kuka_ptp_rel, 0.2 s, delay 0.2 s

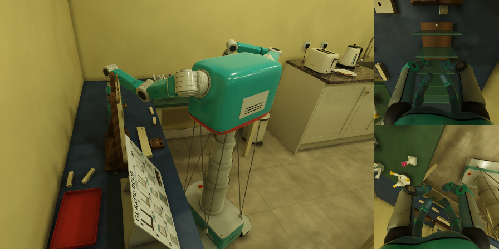R joints 46 77 -36 128 82 -83 -83, 412 -302 1040, 29 15 -95, -76 64 -13, 30, tips 0 -22 123, 22 0 123, 0 22 123, -21 0 123. L joints 59 12 37 46 -18 -102 -85, 593 395 901, -1 0 -100, -40 92 0, 26, tips 0 19 123, 19 0 123, 0 -20 123, -19 0 123. Torso joints 495. Base. Camera -631 833 1585, 64 -54 -55, -61 -79 7

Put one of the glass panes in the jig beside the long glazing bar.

R: PTP_REL {A1 0.03, A2 -0.02, A3 -0.01, A4 0.03, A5 -0.01, A6 -0.03, A7 0.05}
R: GRIP(30.4)
L: PTP_REL {A1 -1.79, A2 -0.52, A3 -0.04, A4 2.13, A5 0.18, A6 -0.48, A7 -0.67}
